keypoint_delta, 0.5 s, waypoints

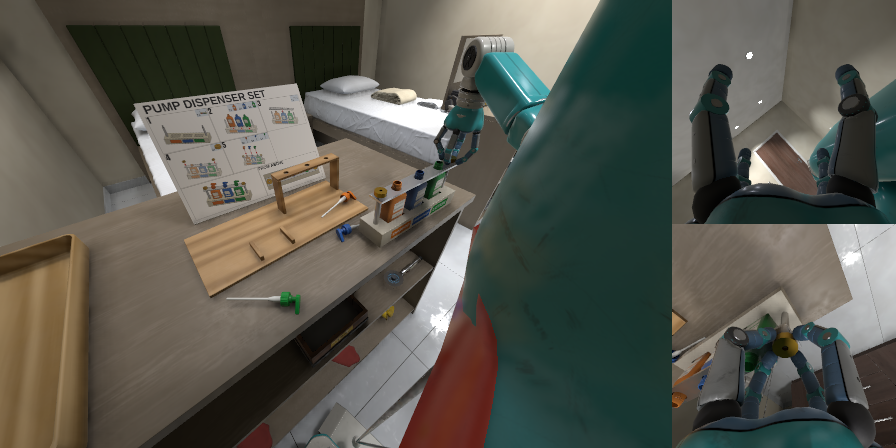R 305 261 562, 0 100 -1, 76 -1 -64, 28, tips 0 -21 123, 22 0 124, 0 20 123, -20 0 123. L -185 -282 -72, 81 -57 -12, -3 17 -98, 126, tips 0 73 123, 73 0 123, 0 -73 123, -73 0 123. Base. Head -52 41. Camera 1178, 0 66 75, 100 0 0

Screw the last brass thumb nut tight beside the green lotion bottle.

R501500500485499450515501553t500497500i503500499m500504500r495500500 L500500500 B500500500 E501500
